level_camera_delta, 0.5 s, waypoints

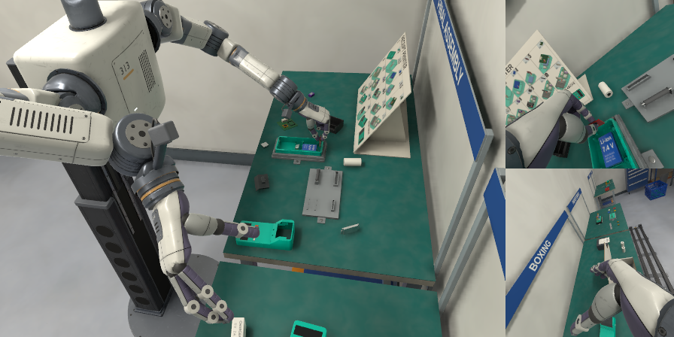R -62 459 299, 81 56 -15, -33 23 -92, 96, tips 15 -12 123, 21 106 124, 4 106 125, -13 107 122, -28 104 102. L 155 889 1103, 10 100 -1, -98 10 17, 0, tips 15 -39 124, 16 -56 125, 7 -44 63, -10 -42 56, -22 -41 51. Camera 961, -6 68 73, 100 9 0

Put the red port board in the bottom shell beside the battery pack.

R500500500 L500514503500500503501t500492497i501508497m500500500r500500500l500500500
